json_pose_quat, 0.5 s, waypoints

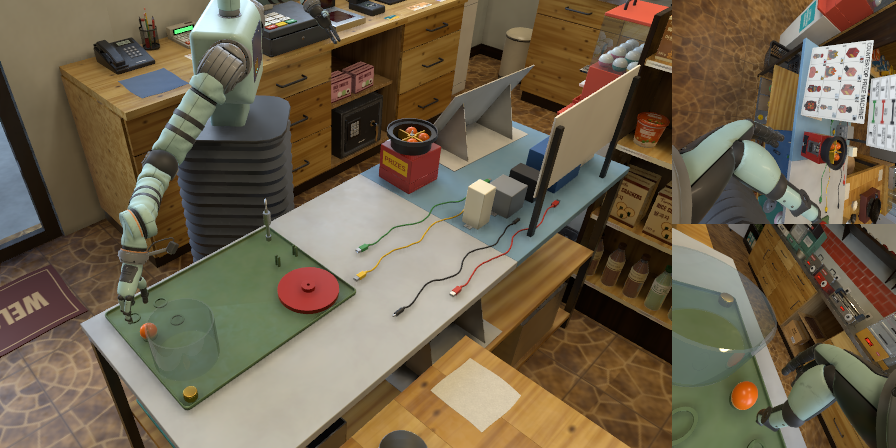R -127 -785 94, 1 1 -100, -25 -97 -1, 35, tips 13 6 105, 13 72 105, 5 36 62. L 297 299 375, 36 -93 -8, -39 -23 89, 81, tips 13 10 103, 18 -89 104, 3 -90 105. Base. Camera 342 -1691 1063, -1 79 -62, 100 2 1
{"right": {"position": [-0.127, -0.785, 0.094], "rotation": [0.005, -0.992, 0.127, -0.003], "gripper": 0.035, "thumb": [0.013, 0.006, 0.105], "index": [0.013, 0.072, 0.105], "middle": [0.005, 0.036, 0.062]}, "left": {"position": [0.297, 0.299, 0.375], "rotation": [0.620, 0.735, -0.034, 0.273], "gripper": 0.081, "thumb": [0.013, 0.010, 0.103], "index": [0.018, -0.089, 0.104], "middle": [0.003, -0.090, 0.105]}, "base": [0.000, 0.000, 0.000]}

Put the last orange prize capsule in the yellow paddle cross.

{"right": {"position": [-0.111, -0.788, 0.031], "rotation": [-0.001, -0.991, 0.132, 0.000]}, "left": {"position": [0.297, 0.300, 0.375], "middle": [0.003, -0.089, 0.105]}}
